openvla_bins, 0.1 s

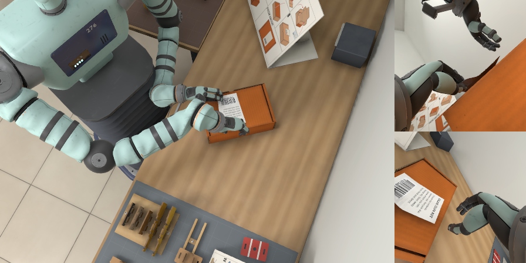R 115 -2 1160, 8 34 94, 100 -3 -8, 35, tips 13 16 105, 17 64 105, 3 63 105. L 75 -111 1234, 90 19 39, -43 29 86, 0, tips 13 -37 104, 17 -45 105, 3 -45 104. Base. Camera 1212, -9 -34 -94

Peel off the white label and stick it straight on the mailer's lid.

129 128 128 128 128 128 112 128 128 128 128 128 128 128 128 128 128 128 128 129 127 128 0 128 128 128 128 128 128 128 128 128 128 128 128
